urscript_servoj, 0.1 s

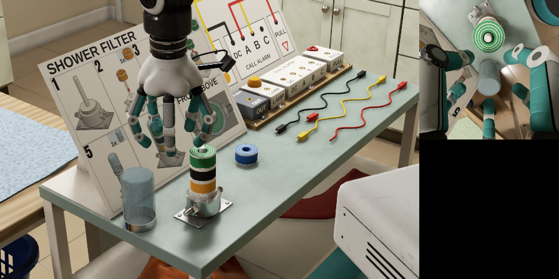R joints -22 48 83 0 48 -99, 636 229 168, 0 -1 -100, -51 86 0, 73, tips 0 -45 146, 42 -14 147, 26 36 146, -26 36 147, -43 -14 147. Torso joints 828. Camera -340 563 730, 81 -33 -49, -38 -92 -1
servoj([-0.3786, 0.8431, 1.4543, -0.0054, 0.8433, -1.7257])
rq_move(137)
set_thumb([0.000, -0.045, 0.146])
set_index([0.042, -0.014, 0.147])
set_middle([0.026, 0.036, 0.146])
set_ring([-0.026, 0.036, 0.147])
set_little([-0.043, -0.014, 0.147])
set_torso([0.828])

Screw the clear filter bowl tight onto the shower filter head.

servoj([-0.4245, 0.8896, 1.3912, -0.0014, 0.8585, -1.8314])
rq_move(136)
set_index([0.043, -0.014, 0.147])
set_middle([0.027, 0.036, 0.146])
set_little([-0.043, -0.013, 0.147])
